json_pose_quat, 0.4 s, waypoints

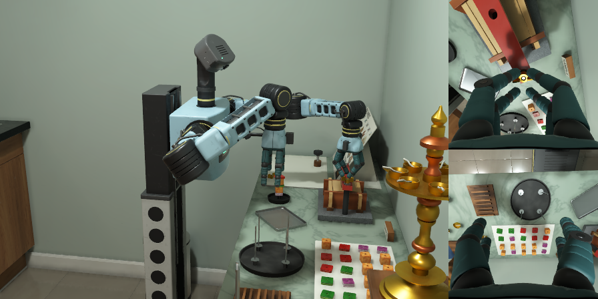R 319 -329 294, 0 0 -100, 0 100 0, 112, tips 19 -66 131, 19 66 131, -19 66 131, -19 -66 131. L 547 51 184, 0 0 -100, 91 -42 0, 9, tips 19 13 131, 19 -12 131, -19 -13 131, -19 12 131. Base. Camera 441 -1689 776, -18 94 -29, 98 19 0
{"right": {"position": [0.319, -0.329, 0.294], "rotation": [0.001, 0.000, -1.000, -0.001], "gripper": 0.112, "thumb": [0.019, -0.066, 0.131], "index": [0.019, 0.066, 0.131], "middle": [-0.019, 0.066, 0.131], "ring": [-0.019, -0.066, 0.131]}, "left": {"position": [0.547, 0.051, 0.184], "rotation": [0.001, -0.843, -0.537, 0.000], "gripper": 0.009, "thumb": [0.019, 0.013, 0.131], "index": [0.019, -0.012, 0.131], "middle": [-0.019, -0.013, 0.131], "ring": [-0.019, 0.012, 0.131]}, "base": [0.000, 0.000, 0.000]}

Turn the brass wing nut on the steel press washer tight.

{"right": {"position": [0.320, -0.329, 0.294]}, "left": {"position": [0.547, 0.051, 0.167], "rotation": [0.002, -0.936, -0.352, 0.000], "index": [0.019, -0.011, 0.131], "middle": [-0.019, -0.012, 0.131]}}
